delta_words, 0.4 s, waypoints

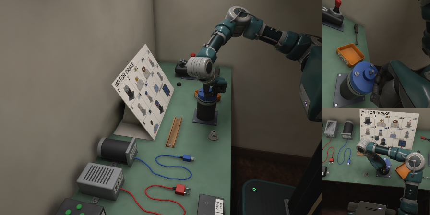R 197 542 803, 5 100 5, 74 -7 67, 0, tips 18 35 106, 19 56 108, 7 44 69, -10 41 61, -22 40 55. Base. Camera 682, -2 59 80, 100 4 0

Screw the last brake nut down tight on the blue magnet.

R down 1 cw 3t501513493i502487492m500501497r499501497l500502498 B500500500
